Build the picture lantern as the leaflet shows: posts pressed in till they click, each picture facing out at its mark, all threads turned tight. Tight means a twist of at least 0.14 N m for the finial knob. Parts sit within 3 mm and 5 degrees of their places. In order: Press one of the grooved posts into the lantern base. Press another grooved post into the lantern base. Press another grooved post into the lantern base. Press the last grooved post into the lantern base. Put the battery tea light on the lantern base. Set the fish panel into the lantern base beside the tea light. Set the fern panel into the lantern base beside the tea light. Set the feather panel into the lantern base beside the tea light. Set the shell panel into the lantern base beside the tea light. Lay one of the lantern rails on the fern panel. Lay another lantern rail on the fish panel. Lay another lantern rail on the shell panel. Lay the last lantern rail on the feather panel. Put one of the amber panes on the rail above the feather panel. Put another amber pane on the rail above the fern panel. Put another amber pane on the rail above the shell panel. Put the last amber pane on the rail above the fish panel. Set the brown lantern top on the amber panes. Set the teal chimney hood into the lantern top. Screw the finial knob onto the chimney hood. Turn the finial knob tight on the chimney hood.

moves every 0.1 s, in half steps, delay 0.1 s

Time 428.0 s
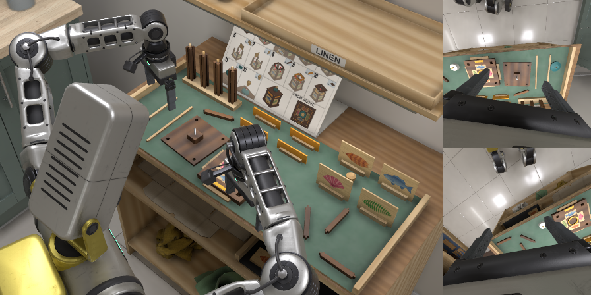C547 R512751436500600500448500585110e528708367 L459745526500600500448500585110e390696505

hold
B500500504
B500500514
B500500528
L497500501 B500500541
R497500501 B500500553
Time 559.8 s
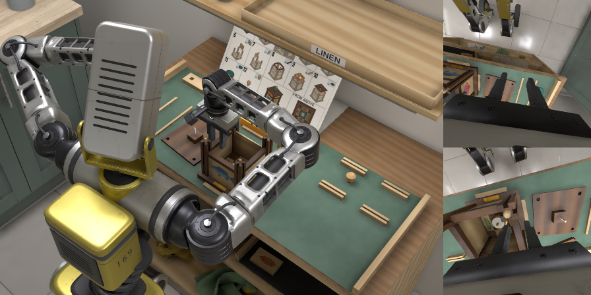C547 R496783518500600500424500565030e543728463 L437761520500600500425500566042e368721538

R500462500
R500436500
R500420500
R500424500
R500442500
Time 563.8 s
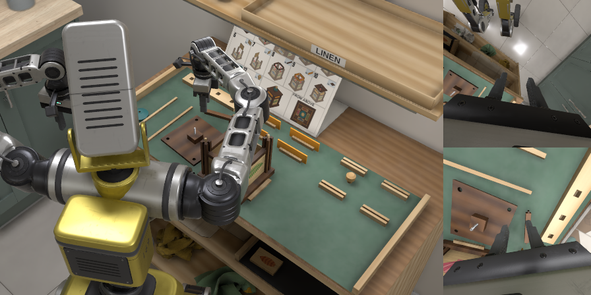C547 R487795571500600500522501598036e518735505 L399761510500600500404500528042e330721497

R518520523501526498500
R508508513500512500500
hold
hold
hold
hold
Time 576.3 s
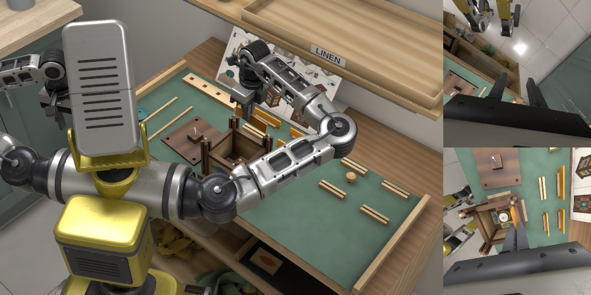C547 R516764524495600504565500576003e563722466 L399761509500600500404500528042e330721497

R500512500
R501510498
R503510497
R503510497
R503510499
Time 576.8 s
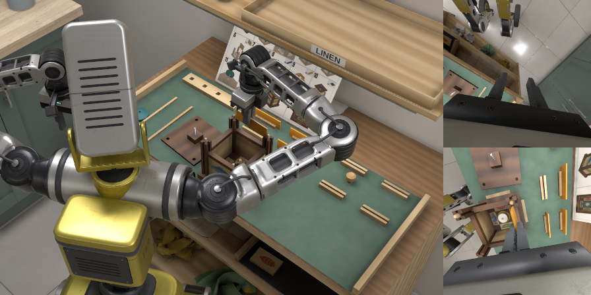C547 R517767524495600505565500576003e564723465 L399761510500600500404500528042e330721497

R500510500499500497500
R499510502495500496500
hold
hold
hold
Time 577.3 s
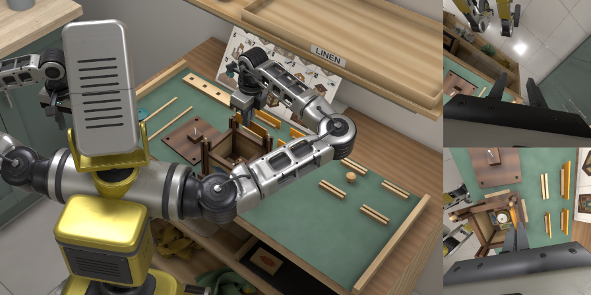C547 R516769524496600502565501576003e563724467 L399761510500600500404500528042e330721497

R500506500499500497500
R497514501497500495500
R497520501496500494500
R500524500
R500526500
R500522500
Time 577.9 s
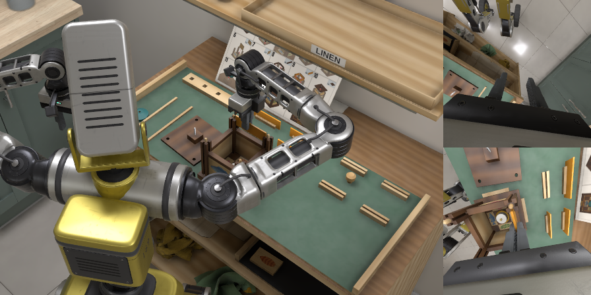C547 R516773524500600500565500576003e562724468 L399761510500600500404500528042e330721497

R500514500
hold
hold
R500502500500500500517
hold
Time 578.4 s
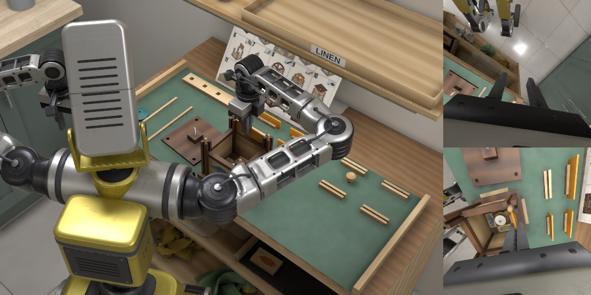C547 R516776524500600500565500576003e562726469 L399761509500600500404500528042e330721497

hold
hold
R500488500
R500468500
R503458503500500500516
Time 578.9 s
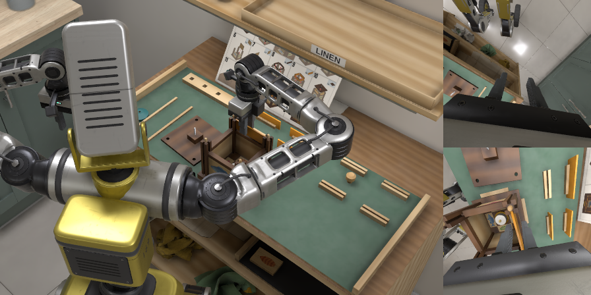C547 R516775524500600500565500576020e562726469 L399761510500600500404500528042e330721497

R508462507
R521470513501500498500
R537480521
R545494523503500499500
R544512521503500499500
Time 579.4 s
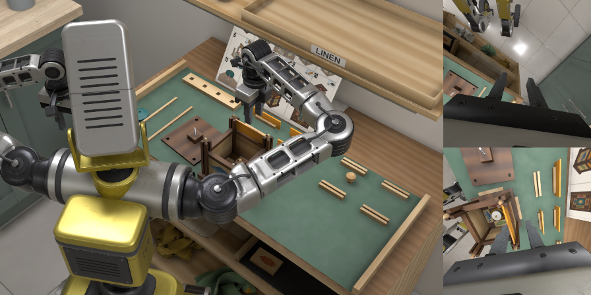C547 R522766527501600501565499576036e562723469 L399761510500600500404500528042e330721497

R543536516503500497500e508510488
R543562510503500497500e512518483
R546578507
R552586509
R555580512499500502500
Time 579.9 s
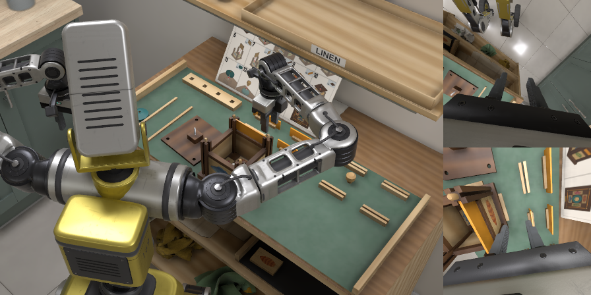C547 R534781531502600503565497576036e564727465 L399761509500600500404500528042e330721497

R552568515497500503500
R544552514
R532536513497500501500
R519518506
R506508502
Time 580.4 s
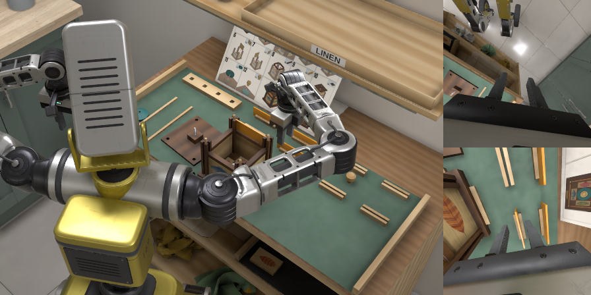C547 R546796534500600500565500576036e565734465 L399761510500600500404500528042e330721497

hold
hold
R500498500
hold
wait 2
R508508494500502500500
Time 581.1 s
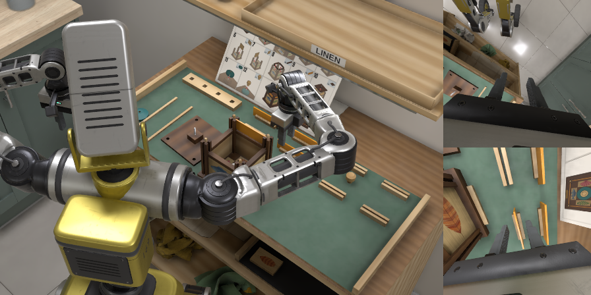C547 R546796534500600500565500576036e565734465 L399761510500600500404500528042e330721497

R514518488
R512528489
R506532496
R501530498
R500524500500500500476
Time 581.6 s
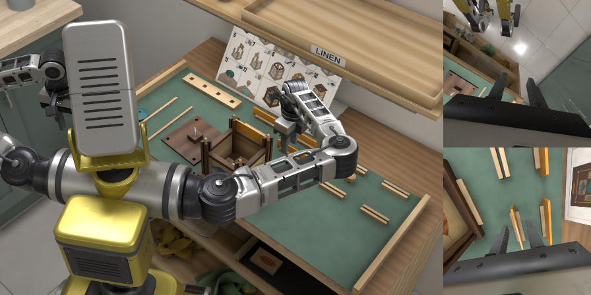C547 R549802532500600500566500576036e566736463 L399761510500600500404500528042e330721497

R500514500
hold
hold
R500500500500500500488
hold
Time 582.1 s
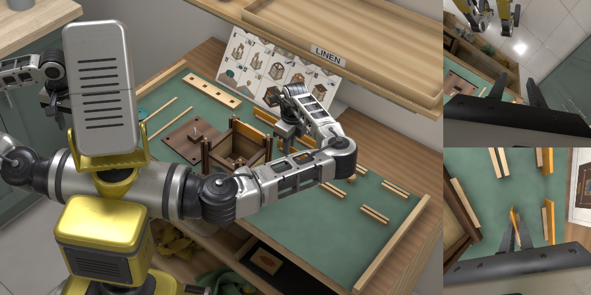C547 R549805532500600500565500576003e566737464 L399761509500600500404500528042e330721497

R500496500
R500480500
R499460496502506501500
R494438481502524501500
R487422464504546501500e513468462
